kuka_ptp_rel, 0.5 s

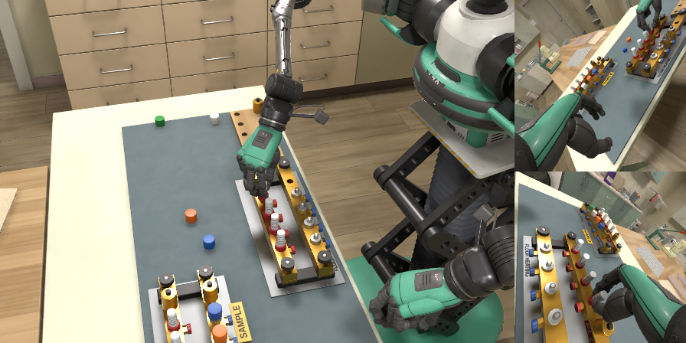R joints 99 42 -110 111 57 -41 49, 490 -28 93, 2 4 -100, 79 61 4, 8, tips 14 34 124, 23 57 126, 6 57 125, -10 43 56, -22 42 51. L joints 100 102 -97 112 105 -54 -28, 417 419 170, 0 -1 -100, -85 53 0, 42, tips 15 -18 124, 24 -75 126, 6 -75 125, -9 -40 66, -21 -39 60. Torso joints 263. Base. Camera 821 857 945, -26 -72 -65, -94 34 0

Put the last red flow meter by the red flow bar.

R: PTP_REL {A1 -0.71, A2 -0.43, A3 -1.18, A4 -0.58, A5 -1.76, A6 1.16, A7 1.21}
R: GRIP(0.0)
L: PTP_REL {A1 -0.11, A2 -0.10, A3 -0.17, A4 -0.08, A5 -0.03, A6 0.19, A7 -0.04}
L: GRIP(41.4)
SET_torso({t1 1.1})
